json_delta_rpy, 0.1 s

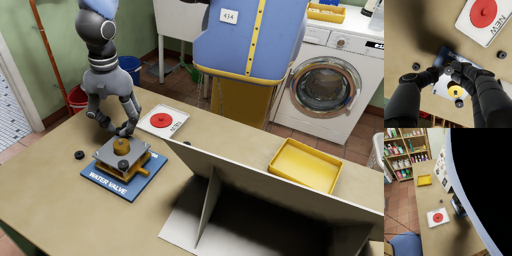R 676 -197 96, 0 0 -100, -31 95 0, 13, tips 0 -19 176, 15 15 177, -15 18 178. Camera 1090 161 552, -71 -25 -66, -36 93 3

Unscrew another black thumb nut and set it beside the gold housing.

{"arm": {"position": {"x": 0.7, "y": 0.9, "z": 0.0}, "rotation": {"roll": 0.0, "pitch": 0.0, "yaw": 10.5}, "grip": 0.00}}
